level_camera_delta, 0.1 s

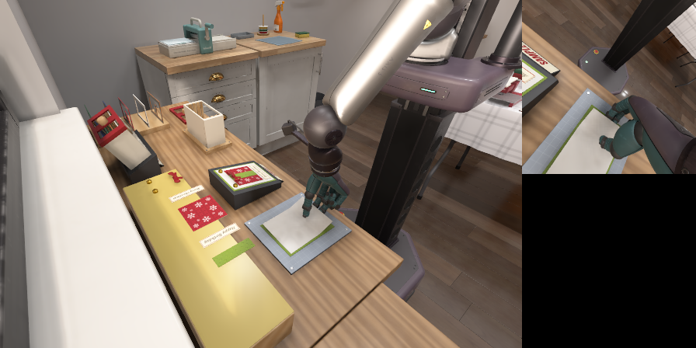R 122 456 458, -32 91 -25, 72 41 56, 20, tips 15 29 124, 23 64 125, 6 64 125, -10 42 57, -22 41 52. Base. Camera 486, 0 60 80, 100 0 0

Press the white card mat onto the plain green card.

R497501498508500489520t500492500i500511500m500514499r500498506l501499504 B500500500
